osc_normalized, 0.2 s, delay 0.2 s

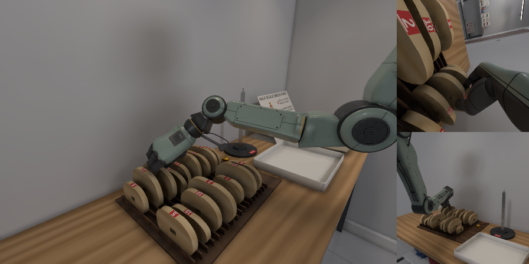R 706 199 117, 64 -7 -77, 11 99 0, 11, tips 19 35 149, 21 77 150, 8 52 89, -13 48 79. Camera 285 552 416, 57 -76 -31, -81 -59 -2

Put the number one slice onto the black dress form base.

[0.000, 0.000, 0.000, 0.000, 0.000, 0.000, 0.99, 0.001, 0.013, 0.000, 0.000, -0.020, 0.001, 0.000, 0.000, 0.000, 0.000, 0.000, 0.000]
